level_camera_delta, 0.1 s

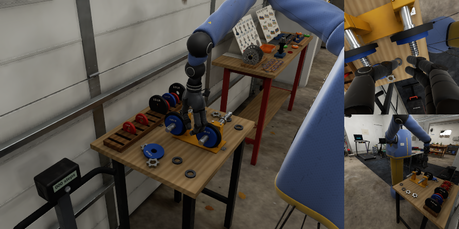R 87 671 1040, -1 100 0, 57 1 -82, 18, tips 0 -20 174, 15 21 176, -15 20 176. Base. Camera 831, 0 50 86, 100 -1 0

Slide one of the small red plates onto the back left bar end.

R443499528500532500501t500498501i500500501m500501501 B500500500
